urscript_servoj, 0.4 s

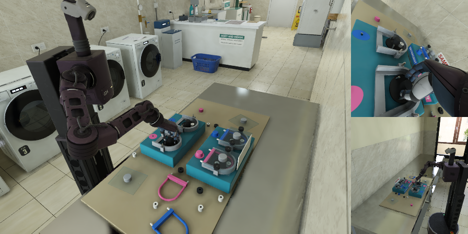R joints 66 60 -82 128 44 -63 53, 444 -137 101, 0 0 -100, 92 39 0, 30, tips 12 18 105, 20 60 106, 5 61 105, -9 34 50, -19 34 45. Torso joints 738. Base. Camera 605 -854 691, -15 82 -55, 99 15 -5
servoj([1.1493, 1.0492, -1.4234, 2.2399, 0.7718, -1.0911, 0.9205])
rq_move(160)
set_thumb([0.012, 0.018, 0.105])
set_index([0.020, 0.060, 0.106])
set_middle([0.005, 0.061, 0.105])
set_ring([-0.009, 0.034, 0.050])
set_little([-0.019, 0.034, 0.045])
set_torso([0.738])
set_base([0.000, 0.000, 0.0000])

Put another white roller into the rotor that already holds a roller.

servoj([1.1969, 1.0596, -1.3972, 2.2618, 0.8405, -1.1283, 0.9043])
rq_move(161)
set_thumb([0.013, 0.018, 0.105])
set_ring([-0.009, 0.034, 0.055])
set_little([-0.019, 0.034, 0.048])
set_base([0.000, 0.000, 0.0002])
